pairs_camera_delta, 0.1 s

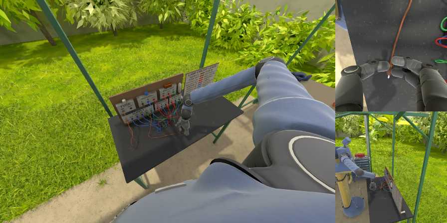R 134 175 1000, 0 65 76, -42 -69 59, 3, tips 0 -15 159, 15 10 160, -15 11 160. Base. Head -23 49. Camera 918, 0 -66 -76

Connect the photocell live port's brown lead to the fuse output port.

position x=-24 y=-19 z=-20 rotation rx=-0.1 ry=-4.6 rz=-6.0 grip=-3 thumb thumb_x=+0 thumb_y=+6 thumb_z=-4 index index_x=+0 index_y=-5 index_z=-3 middle middle_x=+0 middle_y=-5 middle_z=-2 | base forward=+0 left=+0 turn_left=+0.0
